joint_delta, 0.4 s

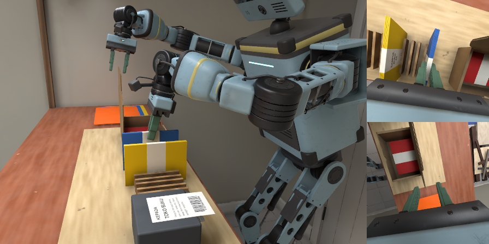R joints 126 29 -85 60 -79 89 -58, 650 -203 265, 19 24 -95, 98 1 19, 41. L joints 102 32 -74 94 69 -94 59, 574 153 115, 26 0 -97, 0 -100 0, 9. Torso joints 445. Base. Camera 680 895 385, -25 -92 -29, -97 26 3

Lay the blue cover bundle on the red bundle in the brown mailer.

R500501500502500500501500 L533499523512528457502491 B500500500
